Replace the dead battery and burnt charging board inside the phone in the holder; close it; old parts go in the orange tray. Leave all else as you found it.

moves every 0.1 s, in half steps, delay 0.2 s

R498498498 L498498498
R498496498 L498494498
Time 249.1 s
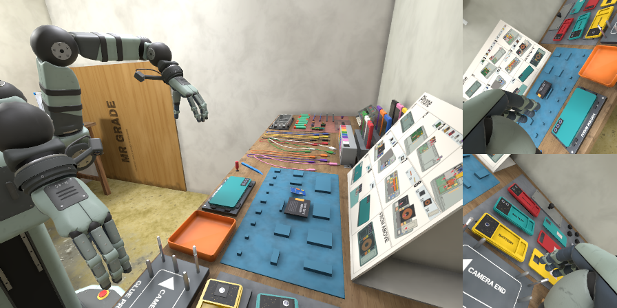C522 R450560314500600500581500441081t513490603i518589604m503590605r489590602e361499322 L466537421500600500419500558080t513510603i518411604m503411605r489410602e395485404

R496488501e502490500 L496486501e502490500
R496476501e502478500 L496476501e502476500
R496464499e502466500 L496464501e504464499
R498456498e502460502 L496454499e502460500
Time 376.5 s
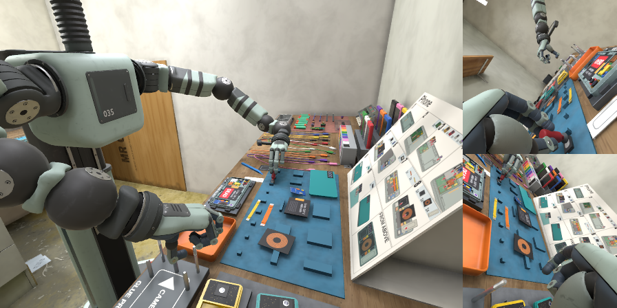C522 R482571326518598509587479545029t513511591i513567591m506537562r492534555e404481295 L530588422484581444520558579004t511469605i519453604m505451605r491464547e491525491

L498500500
L500498500
L500492500504500499500
L498486500507500496500
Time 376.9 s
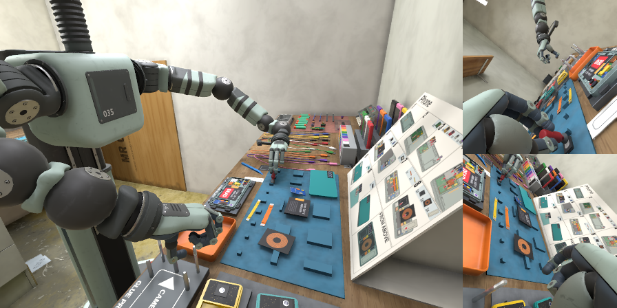C522 R482571326518598509587479545029t513511591i513567591m506537562r492534555e404481295 L530588422484582445520558579004t511469605i520453604m505451605r491464547e491525491

L497478497515500494500t501490497i499504499m500507497
L495474495521500493500t501492497i499503499m500506497
L497480497517500494500
hold
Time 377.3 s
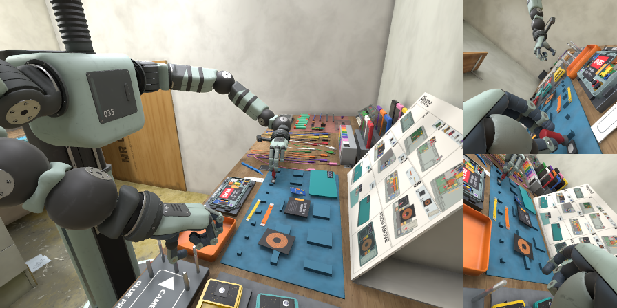C522 R482571326518598509587479545029t513511591i513567591m506537562r492534555e403481295 L530584421486587453522549584004t511469605i520452605m505451605r491464547e492515491

hold
hold
L491486498500498500500
L484476491502494500500
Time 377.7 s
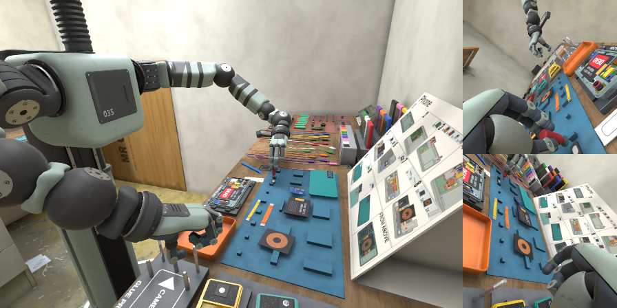C522 R482571326518598510587479545029t513511591i513567591m506537562r492534555e403481295 L531583421487589456522546586005t511470604i519453605m505452605r491464547e493513491

L467478481510484500500
L449488473516476498500e486448528
L437494467518470498500
L435498466520468499500t502490497i499504499
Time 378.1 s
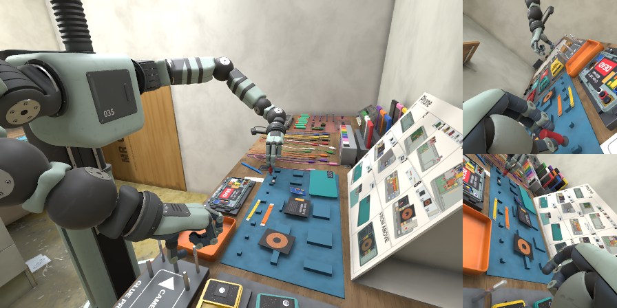C522 R482571326518598510587479545029t513511591i513567591m506537562r492534555e403481295 L525580418492592461513540591005t511470604i519453605m505452605r491464547e491504496

L437500465520470499500t502489497m500507497
L436500463518470500500t502488496i499505498m500508496
L436500463518470500500
L436498463520468497500i499506498
